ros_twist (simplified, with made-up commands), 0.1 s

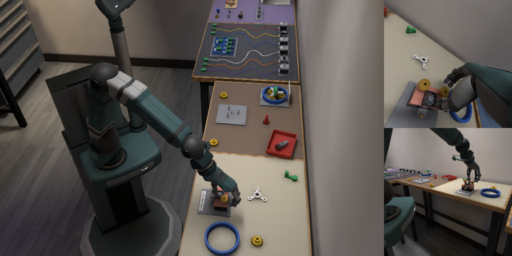R 516 260 73, -1 -3 -100, 87 50 -2, 46, tips 15 16 124, 24 77 125, 6 77 125. Base. Camera 1146 -165 1117, -65 33 -68, 50 87 -5

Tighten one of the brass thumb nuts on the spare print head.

twist: {linear: {x: -0.003, y: -0.003, z: 0.074}, angular: {x: -0.03, y: -0.03, z: 0.04}}
gripper: {position: 0.046}
thumb: {thumb_x: 0.000, thumb_y: 0.000, thumb_z: 0.000}
index: {index_x: 0.000, index_y: 0.000, index_z: 0.000}
middle: {middle_x: 0.000, middle_y: 0.000, middle_z: 0.000}
cmd_vel: {linear: {x: 0.000, y: 0.000}, angular: {z: 0.00}}
